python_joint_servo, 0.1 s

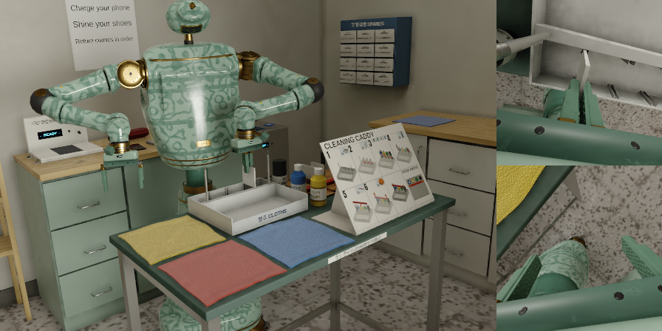R joints 13 81 -45 140 72 -87 104, 273 -333 114, 16 -4 -99, -29 -96 0, 110. L joints 75 35 -101 124 95 -98 137, 319 113 118, 1 0 -100, 27 -96 0, 4. Torso joints 412. Base. Camera 1879 -486 610, -90 35 -27, 37 93 -5
right.servo_j([0.222, 1.409, -0.777, 2.444, 1.253, -1.520, 1.807])
right.gripper.move(0.110)
left.servo_j([1.317, 0.609, -1.755, 2.159, 1.655, -1.711, 2.399])
left.gripper.move(0.004)
torso.move(0.412)
base.move(0.000, 0.000, 0.000)

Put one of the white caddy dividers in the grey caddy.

left.servo_j([1.304, 0.607, -1.757, 2.148, 1.638, -1.704, 2.391])
left.gripper.move(0.000)
